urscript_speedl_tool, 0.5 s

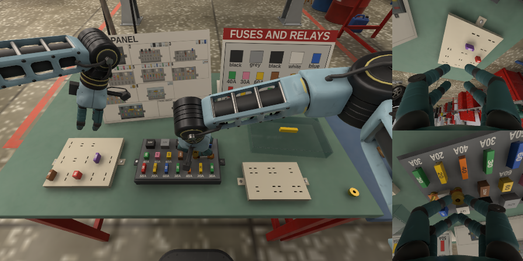R 2 473 306, 7 95 30, -98 0 21, 16, tips 18 -16 129, 19 17 130, -19 6 126, -19 -4 125. L -313 384 337, -47 87 -18, 35 0 -94, 25, tips 19 20 131, 19 -21 131, -19 -21 131, -19 20 131. Base. Head 0 52. Camera 544, 0 78 62, 100 0 0

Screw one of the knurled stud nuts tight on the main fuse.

speedl(in_tool([0.012, -0.022, -0.004, 0.52, 0.00, 1.59]), a=5) # right
rq_move(253) # right
set_thumb([0.000, 0.008, -0.005]) # right
set_index([0.000, -0.009, -0.009]) # right
set_middle([0.000, -0.008, -0.008]) # right
set_ring([0.000, 0.008, -0.008]) # right
speedl(in_tool([0.000, 0.000, 0.000, 0.00, 0.00, 0.00]), a=5) # left
rq_move(199) # left
set_thumb([0.000, 0.000, 0.000]) # left
set_index([0.000, 0.000, 0.000]) # left
set_middle([0.000, 0.000, 0.000]) # left
set_ring([0.000, 0.000, 0.000]) # left
set_base([0.000, 0.000, 0.000])
set_head([0.00, 0.00])
